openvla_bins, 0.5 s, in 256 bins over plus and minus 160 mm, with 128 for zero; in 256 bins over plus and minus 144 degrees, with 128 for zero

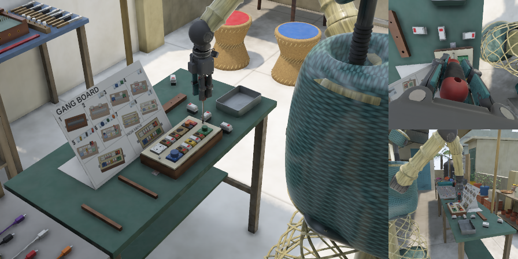R 29 -138 1753, 2 81 58, 53 49 -70, 29. Base. Camera 1905, -2 -81 -59

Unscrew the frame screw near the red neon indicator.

128 126 127 127 92 102 0 128 128 128
